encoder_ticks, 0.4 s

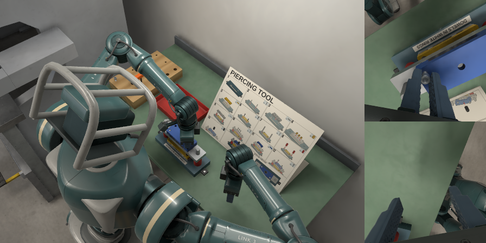R joints 109 71 -108 139 -86 86 -47, 302 -250 152, 0 0 -100, -92 -40 0, 66. L joints 108 12 -109 110 -78 71 44, 351 -10 135, 1 0 -100, 75 66 1, 12. Torso joints 424. Base. Camera -148 -455 1160, 44 41 -80, 66 -75 -2
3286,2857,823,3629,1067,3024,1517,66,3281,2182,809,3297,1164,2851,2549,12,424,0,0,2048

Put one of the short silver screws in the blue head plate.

3286,2857,823,3628,1067,3024,1517,66,3248,2190,830,3299,1134,2872,2170,0,424,0,0,2048
